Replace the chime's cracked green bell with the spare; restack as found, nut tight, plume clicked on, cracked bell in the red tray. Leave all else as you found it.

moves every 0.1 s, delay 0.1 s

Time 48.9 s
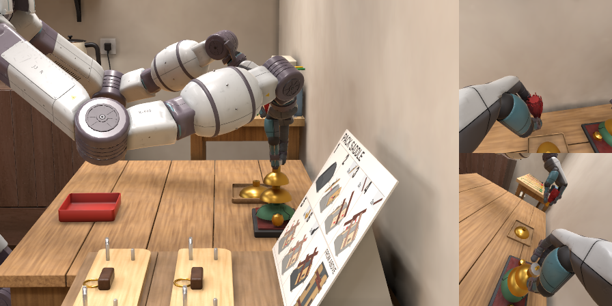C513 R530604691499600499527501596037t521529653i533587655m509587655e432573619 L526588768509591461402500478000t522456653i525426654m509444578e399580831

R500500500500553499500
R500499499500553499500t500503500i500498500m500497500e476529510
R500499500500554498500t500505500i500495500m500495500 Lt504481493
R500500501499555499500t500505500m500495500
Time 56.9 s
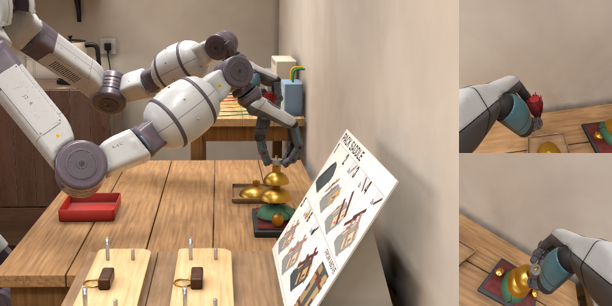C513 R531605691499600502598501481025t520534654i534580655m509579655e415600642 L526588768509591461402500478000t523456653i525426654m509444579e399580831

R500499501498552500500t501500500i500495500m500494500
R500499502498532499500i500495500m500499499
R500500501498507499500t501507498i500499499m500497498
R500500500498477500500t501513497i499497498m499495497
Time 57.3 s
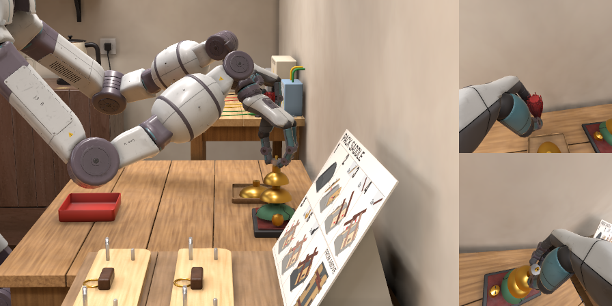C513 R531604691501600502578501437022t521534654i534576655m509577655e418600656 L526588769509591460402500478000t523456653i525426654m509444579e399580831

R499500500499454500500t502517496i499496498m499492497e491501454
R499499499500444500500t501514497
R500499499500443500500t500514496i499495499
R501500499501444500500
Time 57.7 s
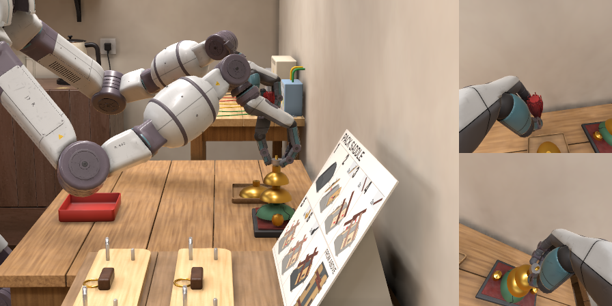C513 R530604691500600498600500507019t522537653i534577654m509577655e416598636 L526588768509591461402500478000t523456653i525426654m509444579e399581831

R500500499502445500500
R500500499502446500500
R501500499502447501500
R501500500502447501500
